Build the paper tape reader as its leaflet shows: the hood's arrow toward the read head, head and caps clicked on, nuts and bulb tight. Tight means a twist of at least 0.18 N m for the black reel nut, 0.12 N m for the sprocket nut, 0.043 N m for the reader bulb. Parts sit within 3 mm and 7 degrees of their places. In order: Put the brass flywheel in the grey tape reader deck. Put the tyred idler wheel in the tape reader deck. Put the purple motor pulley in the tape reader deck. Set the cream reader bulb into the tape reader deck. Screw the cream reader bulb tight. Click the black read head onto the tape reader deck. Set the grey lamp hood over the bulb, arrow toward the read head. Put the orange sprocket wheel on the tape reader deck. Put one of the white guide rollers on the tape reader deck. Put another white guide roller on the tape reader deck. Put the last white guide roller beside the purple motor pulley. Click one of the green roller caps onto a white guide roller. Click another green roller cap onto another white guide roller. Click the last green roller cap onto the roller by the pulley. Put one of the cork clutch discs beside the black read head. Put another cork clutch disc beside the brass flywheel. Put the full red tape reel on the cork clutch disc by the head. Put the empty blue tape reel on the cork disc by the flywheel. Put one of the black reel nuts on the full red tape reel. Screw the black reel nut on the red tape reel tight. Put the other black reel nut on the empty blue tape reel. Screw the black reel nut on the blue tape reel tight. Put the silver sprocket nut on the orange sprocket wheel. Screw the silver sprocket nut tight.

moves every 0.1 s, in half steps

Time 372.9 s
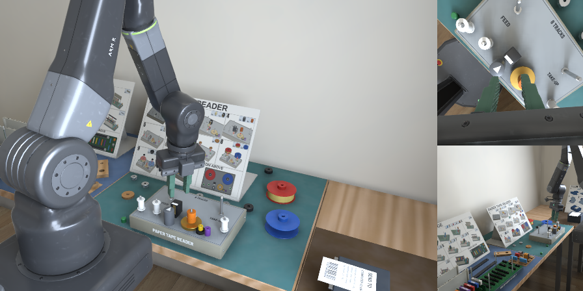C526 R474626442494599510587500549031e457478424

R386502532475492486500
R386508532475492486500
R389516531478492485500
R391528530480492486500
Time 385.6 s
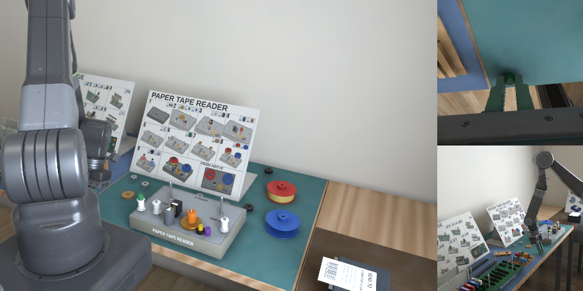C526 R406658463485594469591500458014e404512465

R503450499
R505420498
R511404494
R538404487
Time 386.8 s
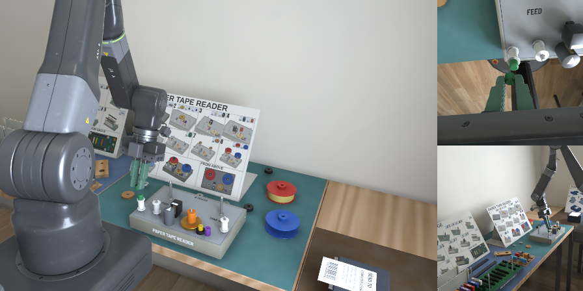C526 R448629451485594469591501458014e437487444

R575508478
R553510485
R534512490
R517510494
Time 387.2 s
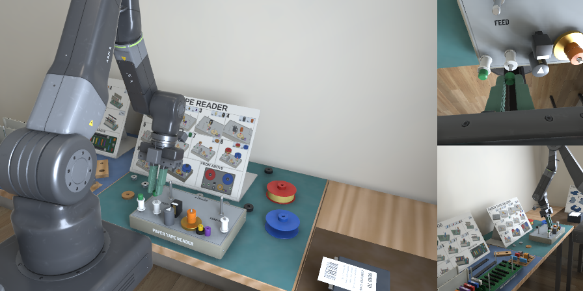C526 R460631448485594469591501458014e447489445

hold
R499502497
hold
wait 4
R498500499
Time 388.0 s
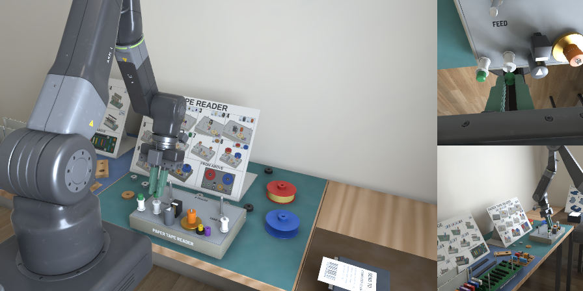C526 R461632447485594469591500458014e447489445

hold
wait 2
R499500497
R499504497
R499508497
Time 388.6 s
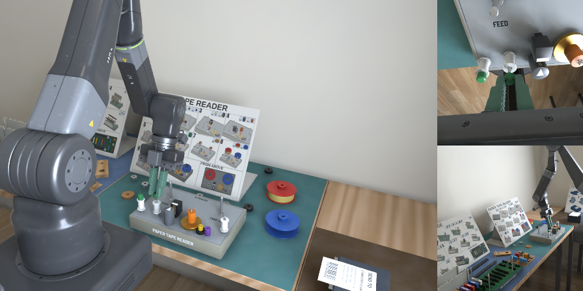C526 R461633447485594469591500458014e447490446

R501510498
R501510498
R500510500
R498510499
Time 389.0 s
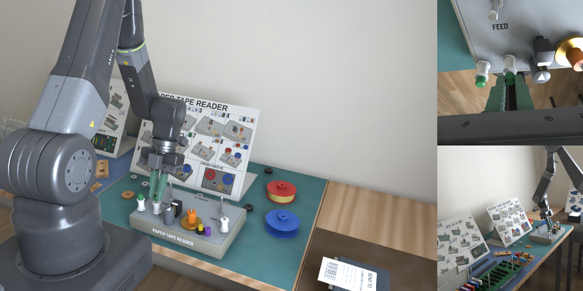C526 R461635448485594469591500458014e448491448

R499510497
R499508497
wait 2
R501502498
R501500498500500500510
hold
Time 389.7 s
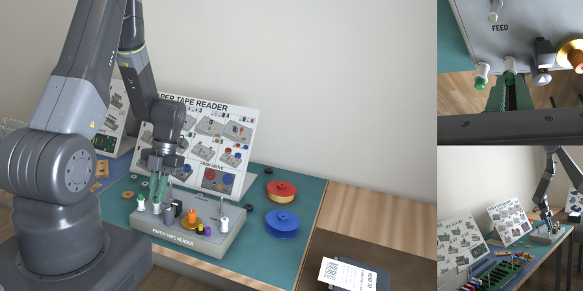C526 R461636447485594469591500458014e448492449

hold
hold
R499496497
R499482497
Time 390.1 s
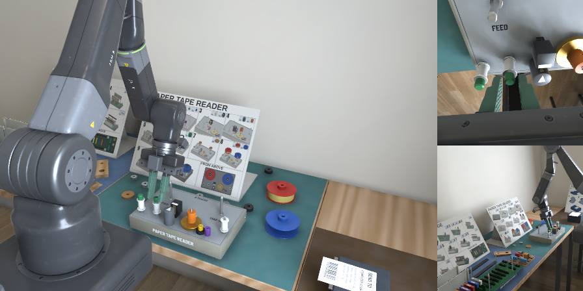C526 R461636447485594469591500458024e448492449

R498472499503500497500
R500480500519500490500
R501494503535500484500
R501504503540500481500
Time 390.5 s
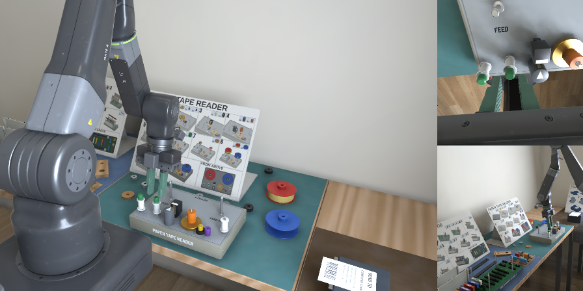C526 R461633448493599485591500458024e445486442

R501508503540500481476
R501504503526500489500
R500500500
hold
